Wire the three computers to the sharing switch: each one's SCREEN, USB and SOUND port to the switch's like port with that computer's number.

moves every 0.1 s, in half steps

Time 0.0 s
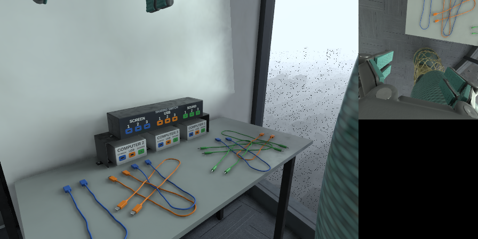C518 R482489316501600500585499553112e575414391

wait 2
R497502500
R492504503500500503500
R487508507500500506500
R485510510500502508500
R479512510499502510500
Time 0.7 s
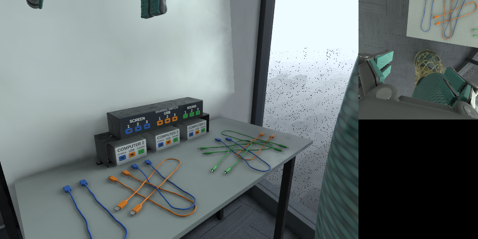C518 R480490317497600500585503553112e575415391

R473516513500500511500e503498500
R468520516502500513500e504498499
R466520518502500516500e503500503
R464520520500500517500e504502507
R459522525499500518500e504502507
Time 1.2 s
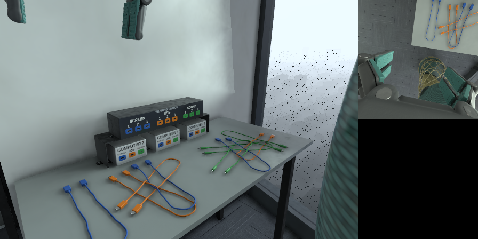C518 R471496322484599501584513553112e575415392

R457524525499498521500e504502507
R455524526500496523500e506502508
R454524528502496524500e504502507
R452524532500496525500e506502508
R452522532500494525500e509502508
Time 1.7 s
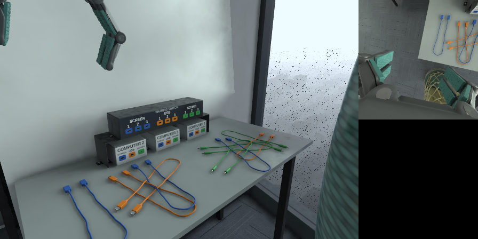C518 R458503330464593500578530555112e575416394

R454520530500492528500e507504510
R454520530500490528500e507504510
R455518529500488528500e507504510
R457514528499486530500e507506513
R458508526496486533500
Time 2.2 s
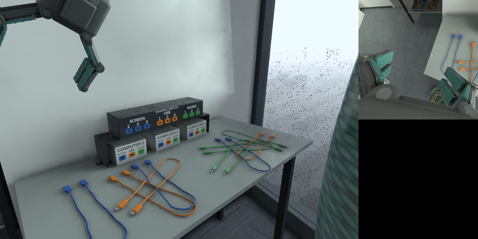C518 R446508338442581495561548562112e577418398

R461502523493488533500
R466496518491488530500
R469488515488488527500
R473482513485490524500
R479478510485492521500e508518527
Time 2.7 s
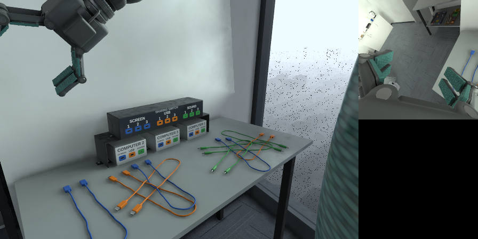C518 R437506343424562480539568562112e579422404

R482476505482492519500e507518524
R486476500480490517500e509522528
R492482503482488513500e508526532
R497486506482486510500e508528535
R504490504482486507500
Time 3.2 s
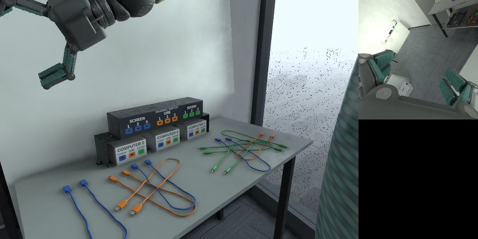C518 R433501344419546463523582552112e581427411

R510498501483484503500e510528532
R516504501484482499500e508524527
R520512503486482495500e508524527
R524518507489482492500e509526528
R530526512493482487500e510526527
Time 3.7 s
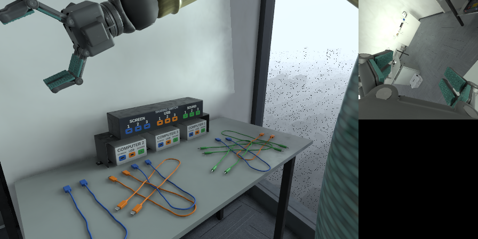C518 R438503345428541444517589543112e584434419

R533534515496484485500e510524524
R536542518495486482500e509526525
R537546522498486479500e507526524
R540550528502488477500e507524521
R540556533505490474500e509524520
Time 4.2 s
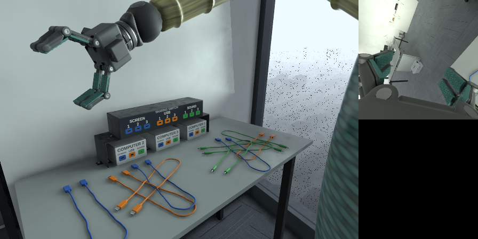C518 R449515350444551435527586543112e587442426

R540558539507492473500e509524520
R540562545511494472500e507522518
R540562547514496471500e507522518
R539562552514500471500e509522517
R539564557515502473500e507520515
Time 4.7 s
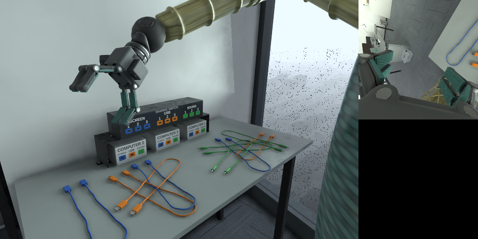C518 R460532363462569438546572552112e590449432

R539562560518504473500e509518514
R536558563519508471500e509518514
R535556564519510474500e507520513
R534552566521510476500e507518513
R532548567522510477500e506516511
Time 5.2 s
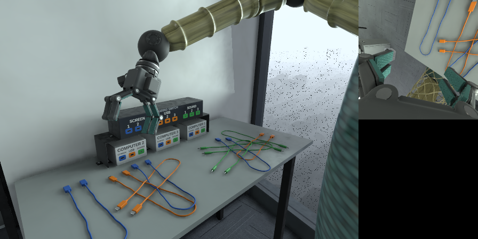C518 R471548381478586454566548558112e593455436

R529546567522512480500e507514510
R529542565521514481500e507514510
R528536563521514484500e506514508
R525532560522512485500e506512508
R522530558521512487500e504512507
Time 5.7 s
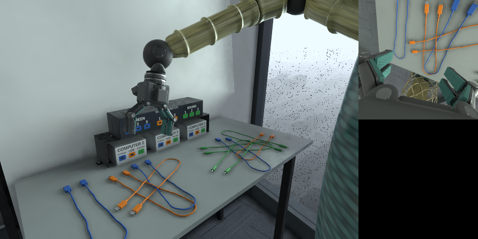C518 R480559399489596474579524556112e595460439

R519526555520514488500e503510506
R518522551518514490500e503512506
R518518545517512491500e504508504
R516516541515510493500e503506503
R513512538513508493500e504506504
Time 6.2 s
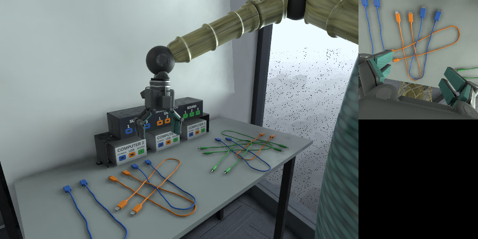C518 R485565413496599491587508549112e597463441

R510510532511508494500e501506504
R509510525510508496500e503504503
R509508520508506497500e501504501
R506504517507504498500e501502501
R504502510504502499500e501500501
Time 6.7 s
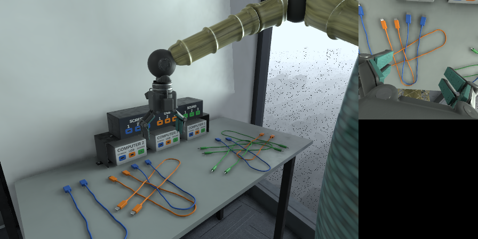C518 R488568420500600499590501544112e597465442

R501500504
R500500500
hold
hold
R490514510500502500460
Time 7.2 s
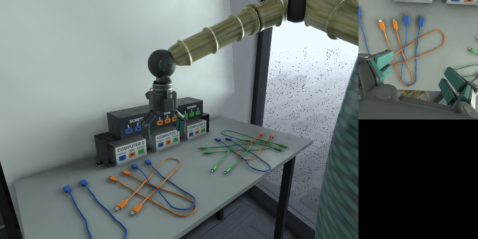C518 R488568421500600500590500543112e597465442

R482530522499502499460
R471546533497500497460e472542509
R464554540496500499460e466556512
R463560544494500497460e463556509
R463560544496500499474e461554506
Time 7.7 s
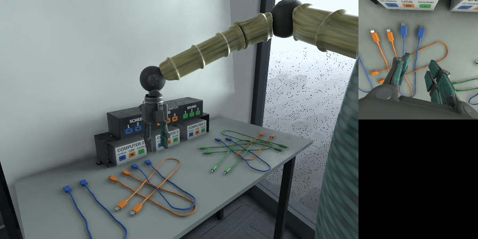C518 R479582431503600495590500543035e589476444

R461560543496500499500e460554503
R464556540496500499500e462552502
R471544533e469542501
R479530524500500500500e479528499
R489514511
